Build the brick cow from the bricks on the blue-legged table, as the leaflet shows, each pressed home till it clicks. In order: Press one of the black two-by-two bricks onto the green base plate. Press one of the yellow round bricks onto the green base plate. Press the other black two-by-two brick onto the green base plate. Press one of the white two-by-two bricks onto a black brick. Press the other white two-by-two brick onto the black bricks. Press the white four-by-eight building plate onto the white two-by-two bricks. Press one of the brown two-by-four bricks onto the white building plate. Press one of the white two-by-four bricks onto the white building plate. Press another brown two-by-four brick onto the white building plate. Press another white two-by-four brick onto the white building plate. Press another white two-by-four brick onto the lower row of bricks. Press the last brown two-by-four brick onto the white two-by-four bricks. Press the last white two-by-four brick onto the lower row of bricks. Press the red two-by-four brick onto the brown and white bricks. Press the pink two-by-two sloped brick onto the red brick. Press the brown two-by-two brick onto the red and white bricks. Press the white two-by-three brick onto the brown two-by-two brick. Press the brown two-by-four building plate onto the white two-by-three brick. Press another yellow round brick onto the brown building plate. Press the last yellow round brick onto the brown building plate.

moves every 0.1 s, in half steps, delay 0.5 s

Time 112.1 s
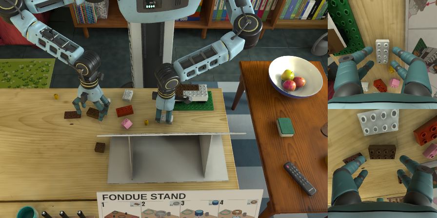C556 R438741402494598480594500467072t518456631i519545631m481544631r481456631e380661451 L507743402500600500483500401039t518528631i519472631m481472631r481528631e572671438

hold
Lt500495500i500506500m500504501r500495500
hold
Lm500504500
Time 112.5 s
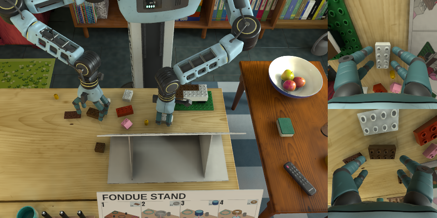C556 R438741402494598480594500467072t518456631i519545631m481544631r481456631e380661451 L507747402500600500483500401039t518528631i519472631m481472631r481528631e571672439

Lt500496500i500503500m500505500r500495500
Li500505498m500505498r500496499
Lt500495499i500510497m500509498r500491498
L502498502t500492497i500515495m500513496r500488496
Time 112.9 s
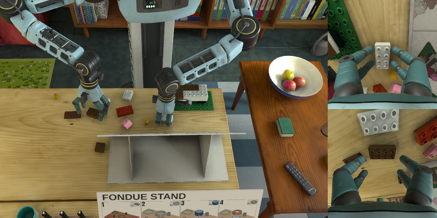C556 R438741402493598480594500467072t518456631i519545631m481544631r481456631e380661451 L507748402500600500483500401035t518526631i519475631m481474631r481526631e571673439

L502490502i500513496m500511497
L504476504
L510448510500498500500
L521420517500494500500
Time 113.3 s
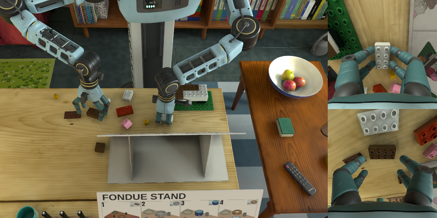C556 R438741402494598480594500467072t518456631i519545631m481544631r481456631e380661451 L507748402500600500483500401029t518523631i519478631m481478631r481523631e571673439

L539402534500490500500
L558398550500488500500
L579408567500488500500
L591422576502488500500
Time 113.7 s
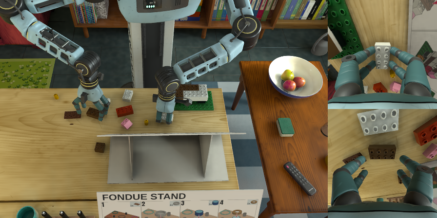C556 R438741402494598480594500467072t518456631i519545631m481544631r481456631e380661451 L507745402500600500483500401027t518522630i519479631m481479631r481522631e572672439

L600438584502488500500
L602456586502488498500
L596484582502488498500e591482570
L583512573504488498500
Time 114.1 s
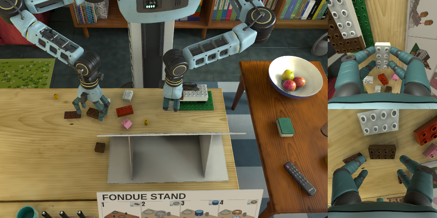C556 R438741402494598480594500467072t518456631i519545631m481544631r481456631e380661451 L514729407500600499489499401027t518522630i519479631m481479631r481522630e581665440

L558534552504490500500
L535544533504492500500
L517536515
L506524508
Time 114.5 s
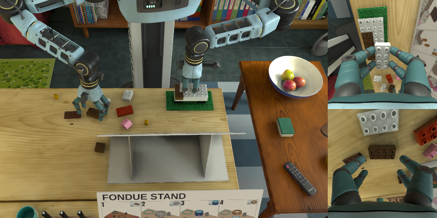C556 R438741402494598480594500467072t518456631i519545631m481544631r481456631e380661451 L531719421499600498496498400027t518522630i519479631m481479631r481522630e599659449

hold
hold
hold
L502500502
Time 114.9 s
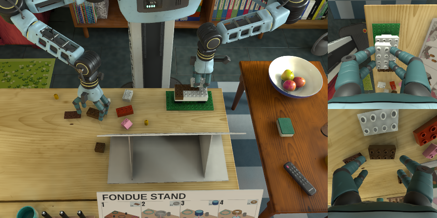C556 R438741402493598480594500467072t518456631i519545631m481544631r481456631e380661451 L540725429499600500501500400027t518522630i519479631m481479631r481522630e610659459

hold
hold
L500500502t500487495i500522491m500520492r500480492
L500502502t500479491i500533483m500532484r500468484
Lt500477490i500536481m500534482r500466482
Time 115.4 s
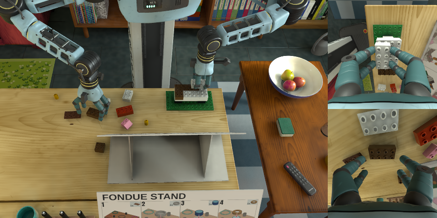C556 R438741402493598480594500467072t518456631i519545631m481544631r481456631e380661451 L540727429500600500502500400027t518522630i519479631m481479631r481522630e610661459

Lm500534482r500466482
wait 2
L502504502498498500500
L502506502
L502508502500498500500
